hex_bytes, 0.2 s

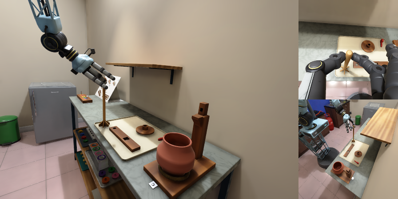R -263 89 768, 63 65 42, 59 -5 -81, 9, tips 0 -17 175, 30 100 175, 0 16 177, -30 104 173. Camera 377, 2 23 97, 100 -7 0

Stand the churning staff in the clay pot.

887803780800800800FFF800800800800800800800800800800800800
